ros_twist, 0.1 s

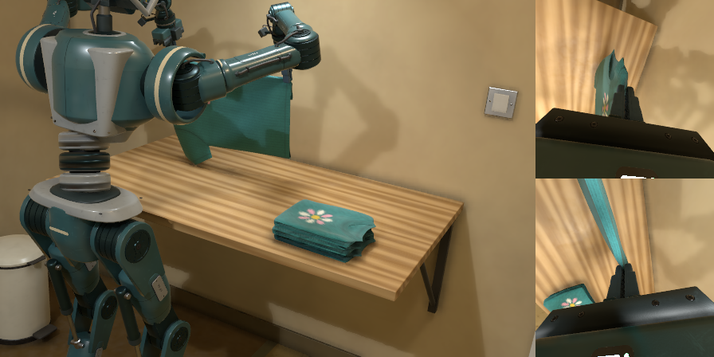R 592 -218 1164, 35 0 -94, 94 -1 35, 3. L 591 219 1162, 35 0 -94, 94 1 35, 4. Base. Camera -1128 -1087 1544, 83 44 -35, 49 -87 7

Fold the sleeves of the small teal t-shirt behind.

right_twist: {linear: {x: -0.093, y: 0.001, z: -0.073}, angular: {x: 0.00, y: 0.00, z: 0.00}}
right_gripper: {position: 0.001}
left_twist: {linear: {x: -0.092, y: -0.001, z: -0.077}, angular: {x: 0.00, y: 0.00, z: 0.00}}
left_gripper: {position: 0.001}
cmd_vel: {linear: {x: 0.000, y: 0.000}, angular: {z: 0.00}}
